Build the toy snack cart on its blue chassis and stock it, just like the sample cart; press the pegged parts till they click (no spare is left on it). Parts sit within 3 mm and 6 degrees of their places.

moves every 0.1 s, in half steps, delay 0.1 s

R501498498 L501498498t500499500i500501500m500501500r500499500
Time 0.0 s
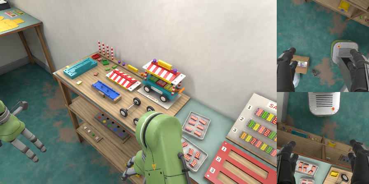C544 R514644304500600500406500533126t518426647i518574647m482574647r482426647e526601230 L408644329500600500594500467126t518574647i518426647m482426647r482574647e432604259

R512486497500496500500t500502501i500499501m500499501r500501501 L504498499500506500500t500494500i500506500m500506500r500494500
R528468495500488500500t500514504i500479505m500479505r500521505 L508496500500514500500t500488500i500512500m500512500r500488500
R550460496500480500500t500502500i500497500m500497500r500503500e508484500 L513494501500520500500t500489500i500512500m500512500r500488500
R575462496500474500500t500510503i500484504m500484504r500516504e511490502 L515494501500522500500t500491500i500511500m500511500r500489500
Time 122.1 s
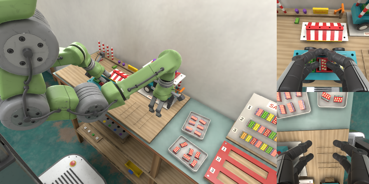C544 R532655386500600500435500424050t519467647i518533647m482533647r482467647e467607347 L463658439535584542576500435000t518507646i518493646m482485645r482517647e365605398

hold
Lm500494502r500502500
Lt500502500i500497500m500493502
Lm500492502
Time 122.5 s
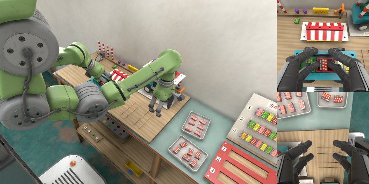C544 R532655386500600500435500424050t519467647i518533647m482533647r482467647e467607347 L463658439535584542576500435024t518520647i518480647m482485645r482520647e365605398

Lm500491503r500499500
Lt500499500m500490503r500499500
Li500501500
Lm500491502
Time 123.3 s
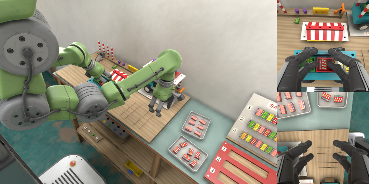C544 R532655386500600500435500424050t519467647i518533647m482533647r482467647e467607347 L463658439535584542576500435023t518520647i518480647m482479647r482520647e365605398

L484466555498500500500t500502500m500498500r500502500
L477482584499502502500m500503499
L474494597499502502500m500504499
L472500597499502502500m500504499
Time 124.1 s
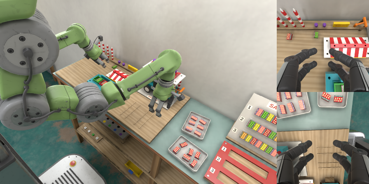C544 R532655386500600500435500424050t519467647i518533647m482533647r482467647e466607347 L455654473534586538574500433027t518522647i518478647m482478646r482522647e373605401

L473516595499500502500
L473518595498502500500
L473522595499502502500
L473526593
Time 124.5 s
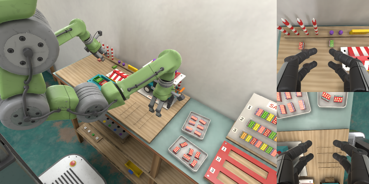C544 R532655386500600500435500424050t519467647i518533647m482533647r482467647e466607347 L450658494533587536574500432027t518522647i518478647m482478646r482522647e381606411

L476530588499500502500
L478536579
L483536558500502502500
L489536533
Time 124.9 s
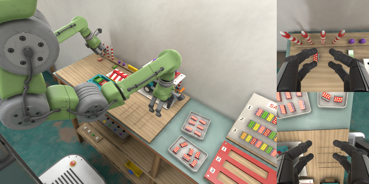C544 R532655386500600500435500424050t519467647i518533647m482533647r482467647e466607347 L445665514532588534573500432027t518522647i518478647m482478646r482522647e386605426

L495522514500500500500
hold
hold
hold
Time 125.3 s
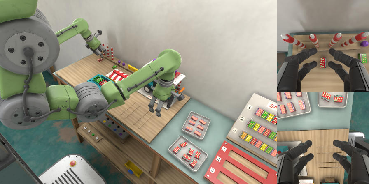C544 R532655386500600500435500424050t519467647i518533647m482533647r482467647e466607347 L443670519532589533573500431027t518522647i518478647m482478646r482522647e387606430

hold
L500512500
L502526500502500500500
L501528498
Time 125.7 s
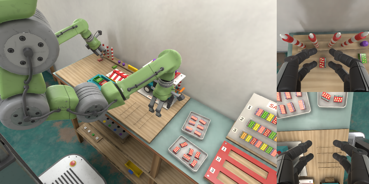C544 R532655386500600500435500424050t519467647i518533647m482533647r482467647e466607347 L444670519532589534573500431027t518522647i518478647m482478646r482522647e387606430

L500522498
L500512498
hold
hold
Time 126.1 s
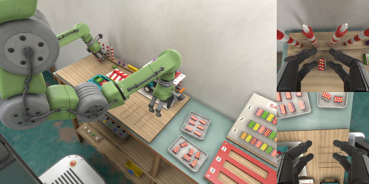C544 R532655386500600500435500424050t519467647i518533647m482533647r482467647e466607347 L444676519532588534573500431027t518522647i518478647m482478646r482522647e388608430

L498498499t500497500i500504500m500502500r500497500
Lt500495500i500506500m500505500r500495500
Lt500495500r500495500
Lt500495500i500506500m500505500r500494500
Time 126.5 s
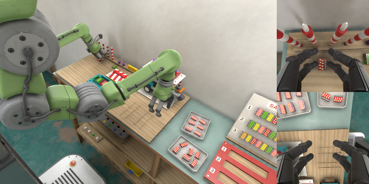C544 R532655386500600500435500424050t519467647i518533647m482533647r482467647e466607347 L444676519532588534573500431020t518518647i518482647m482481646r482519647e388608430

Lt500495500i500506500m500505500r500494500
Lt500495500i500506500m500502500r500497500
Lt500495500i500506500m500499500r500500499
Lt500495500i500506500r500500499
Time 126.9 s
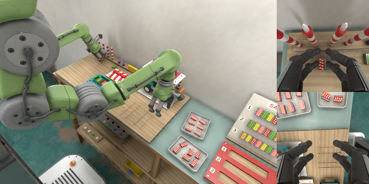C544 R532655386500600500435500424050t519467647i518533647m482533647r482467647e466607347 L444676519532588534573500431008t518512647i518488647m482483647r482516648e388608430

Lt500495500i500506499m500500499
Lt500495500i500505500
Lt500499499i500502499m500502499r500498499
Lt500497498i500507497m500507498r500493498
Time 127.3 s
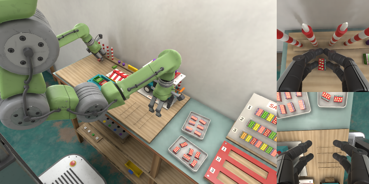C544 R532655386500600500435500424050t519467647i518533647m482533647r482467647e466607347 L444676519532588534573500431000t518507647i518493647m482482646r482516647e388608430

Lt500495497i500510495m500511497r500489496
Lt500497498i500505497m500506498r500494498
Lt500498499i500504498m500505499r500495499
hold
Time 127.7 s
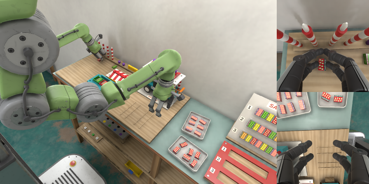C544 R532655386500600500435500424050t519467647i518533647m482533647r482467647e466607347 L444676519532588534573500431000t518507646i518495646m482483646r482515646e388608430

hold
Lr500495498
L495492495500506500500
L483476490502520500500
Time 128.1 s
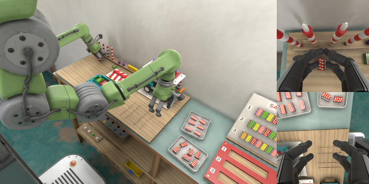C544 R532655386500600500435500424050t519467647i518533647m482533647r482467647e466607347 L444676519532588534573500431000t518508646i518495646m482483647r482515647e388608430

L474462477502536500500
L470456460502554501500
L474458444502566501500
L482462434502568501500
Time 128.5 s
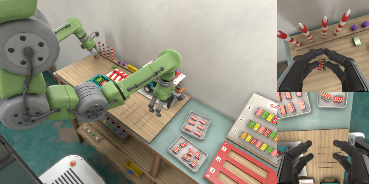C544 R532655386500600500435500424050t519467647i518533647m482533647r482467647e466607347 L439668512541588524547502412000t518508646i518495646m482483647r482515646e383607427

L490466431502568501500
L497472427500570502500
L503474425500570502500t500498499i500503498
L505476425502570500500
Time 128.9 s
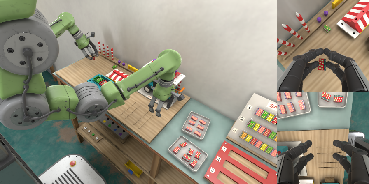C544 R532655386500600500435500424050t519467647i518533647m482533647r482467647e466607347 L437661497547588503498505400000t518508646i518495646m482483647r482515646e380606423

L507478424502572500500
L511480423500572500500i500503499
L515482424500570500500
L517484424500570498500
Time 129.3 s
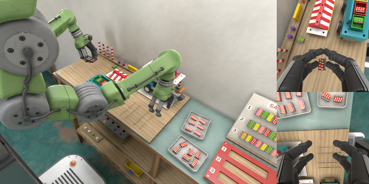C544 R532655386500600500435500424050t519467647i518533647m482533647r482467647e466607347 L439657480543588481448507415000t518508646i518494646m482483647r482515646e380603421

L519486424501570498500i500504498
L521486423501570498500
L523488423500570498500
L525488424500570498500
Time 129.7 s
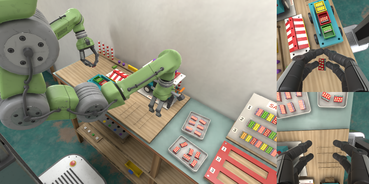C544 R532655386500600500435500424050t519467647i518533647m482533647r482467647e466607347 L442654463530588464413510452000t518508646i518495646m482483647r482515646e383601420

L527492424500570498500i500504499
L529494425500570498500
L534494426500570498500
L539496429497568497500
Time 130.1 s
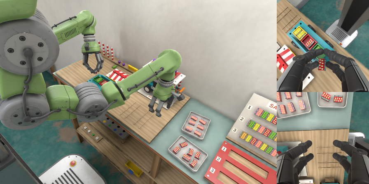C544 R532655386500600500435500424050t519467647i518533647m482533647r482467647e466607347 L448652446509588454401511502000t518508646i518495646m482483647r482515646e388598419

L544502434497566497500t500497499
L550508443500566498500e561478506
Re502500501 L549514455500558498500e565476507
L540518476497542497500
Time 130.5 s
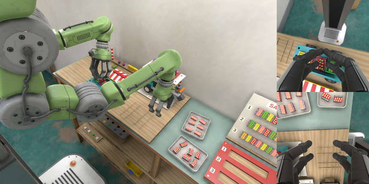C544 R532655386501600500435500424050t519467647i518533647m482533647r482467647e466606347 L457653433486588454414513550000t518508646i518495646m482483647r482515646e399594419

L524518490498526499500
L510508498500512498500
L500502500t500498499i500503498
hold
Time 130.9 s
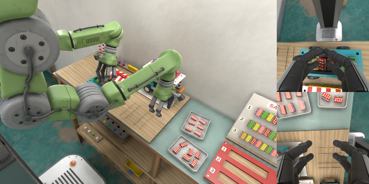C544 R532655386500600500435500424050t519467647i518533647m482533647r482467647e466607347 L462657431479587456424514564000t518508646i518495646m482483647r482515646e408593420

hold
hold
hold
L498500500
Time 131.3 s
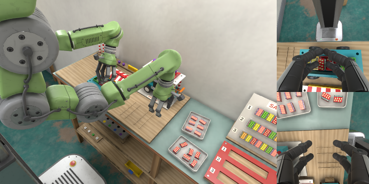C544 R532655386500600500435500424050t519467647i518533647m482533647r482467647e466607347 L462657431479587456424514564000t518508646i518495646m482483647r482515646e408593420

hold
L496498501
hold
Li500504498
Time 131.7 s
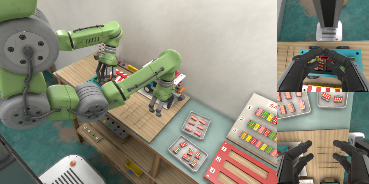C544 R532655386500600500435500424050t519467647i518533647m482533647r482467647e466607347 L462657431480587456424514564000t518508646i518495646m482483647r482515646e408593420

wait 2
Li500504499
hold
L494502499i500503499
L491506498502502500500i500504498
L494506499
L496506499
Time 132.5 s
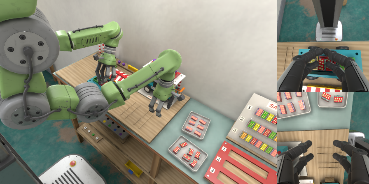C544 R532655386500600500435500424050t519467647i518533647m482533647r482467647e466607347 L461657431479588457424514564000t518508646i518495646m482483647r482515646e407594420

L496504501
L494502501i500503499
L494502501
L494502501
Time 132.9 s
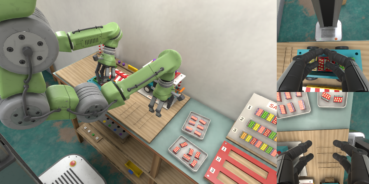C544 R532655386500600500435500424050t519467647i518533647m482533647r482467647e466607347 L461658431479588457425514564000t518508646i518495646m482482647r482514646e407594420

L496502501503500503500
L496502501506500509500
L498502499507500511500
L499502496509500510500
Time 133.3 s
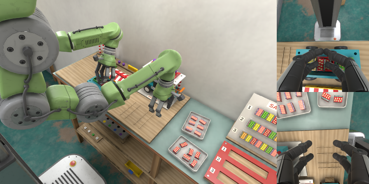C544 R532655386500600500435500424050t519467647i518533647m482533647r482467647e466607347 L460658432477588459424510565000t518508646i518495646m482482647r482513645e408594420

L501502496509500510500
L501502496506500509500
L499502496503500505500
L499502496i500504498
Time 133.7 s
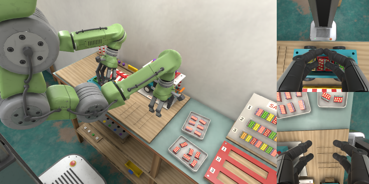C544 R532655386500600500435500424050t519467647i518533647m482533647r482467647e466607347 L461658431471589464424501565000t518508646i518495646m482482647r482514646e411592419

L501502496
L501502496
hold
hold
